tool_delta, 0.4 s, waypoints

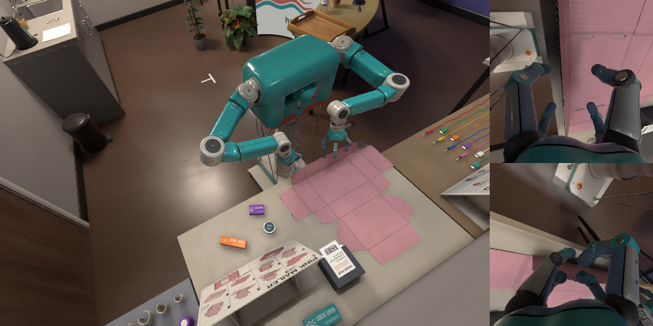R 115 971 643, 24 96 12, 93 -27 24, 6, tips 0 0 123, 19 0 91, 0 19 91, -19 0 91. L 333 929 688, 10 97 -21, 95 -16 -28, 79, tips 0 46 123, 47 0 123, 0 -46 123, -47 0 123. Base. Camera 1035, -9 82 56, 99 11 0

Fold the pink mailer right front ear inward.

R499489501491502475499t500500499i500500500m500500500r500500500 L511488503495495500501t500500500i500500500m500500500r500500500 B500500500
